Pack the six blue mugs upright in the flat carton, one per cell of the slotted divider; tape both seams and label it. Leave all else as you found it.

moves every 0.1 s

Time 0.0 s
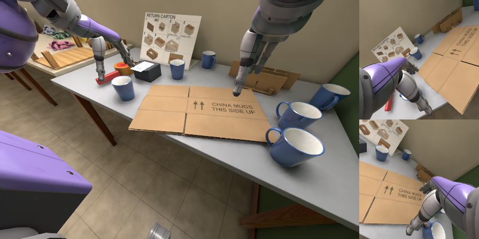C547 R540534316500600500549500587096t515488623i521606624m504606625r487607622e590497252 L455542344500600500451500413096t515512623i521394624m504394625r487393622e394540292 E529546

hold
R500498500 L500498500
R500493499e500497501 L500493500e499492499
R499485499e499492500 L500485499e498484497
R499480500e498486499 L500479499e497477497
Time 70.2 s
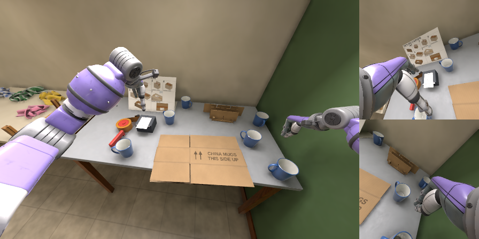C541 R629608346500600500516500599000t513539623i521548625m504550625r488551622e622553248 L460577370500600500529500404096t515512623i521396625m504394625r488394622e418561299 E507541

hold
hold
Rt501503499
Ri501502500
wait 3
R481499497500500501500t501502499i501505501m500501500r500501500 L507514493500507499500t500492502i500503501m500503500r500503500
R462497494500499502500t500491501i501514503m500512502r499511502 L514527486500514498500t500490502i500509501m500509500r500509500
R452497492t500472503i503532504m500527503r499530502 L516534483500517498500t500492501i500511500m500512500r500512500
R453496493500499502500t500462501i500543501m500535501r500533500 L516532483501516498500t500496500m500510500r500510500
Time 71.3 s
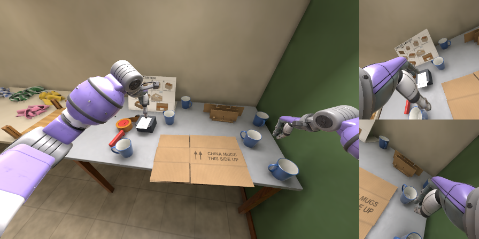C541 R616607344498600501515500599016t514529625i523559628m504562627r487564624e623553246 L465586366502600500513500401084t515503625i521405627m504402625r488402622e415566294 E507541

R454497493500499502500i500533499m500525499r501529498 L517534483500515498500t500497499i500500498m500505500r500504500
R454498493500499502500t501485498i498519497m500515498 L517534484500513498500t500496500i500499499m500502500r500502500
R453498493500499502500i499511497m500509498 L517534484500512498500t500493501i500503501m500503500
R455497493i499509497 L516532484500511498500t500499500i500501500m500501500
R473497496i500508497 L509518490500507499500
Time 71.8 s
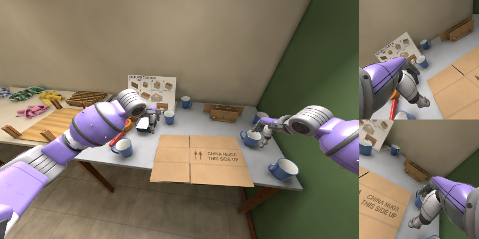C541 R592606340496600501514500599076t515501624i521591628m504592625r488592622e622556247 L474604357505600500489500401073t515497625i521409626m504409625r488407622e412575286 E507541

R490499499t500501500i500505497 L504507496499503499500m500499500
hold
Ri500502498
Ri500498499
hold
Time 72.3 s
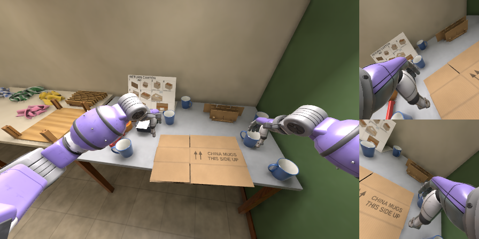C541 R589606340495600501514500599077t515501624i521593626m504593625r488593622e621556248 L475606356505600499486500401076t515499624i521407625m504408625r488407622e412575286 E507541

L499500501
hold
hold
hold
Le495491503
Le490481506
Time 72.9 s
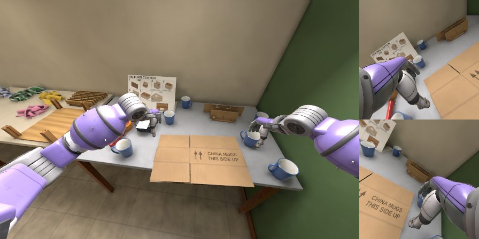C541 R589606340495600501514500599076t515501624i521592625m504593625r488593622e621556248 L475606356505600499486500401076t515499624i521407625m504408625r488407622e411574286 E507541

Le488475507
Le489473507
Le490474507
Le492475507
L500500500500500500500e493475507
